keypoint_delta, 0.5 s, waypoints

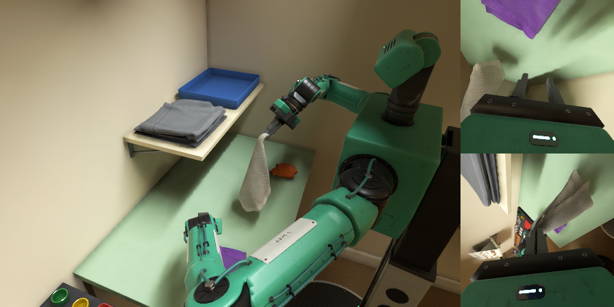R 142 553 937, -66 70 -28, 68 71 19, 2. L -72 788 711, -2 71 70, -100 3 -7, 40. Base. Camera 953, 1 56 83, 100 -2 0

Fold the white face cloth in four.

R493501503529502454520496459 L479498490535486522534488496 B500500500
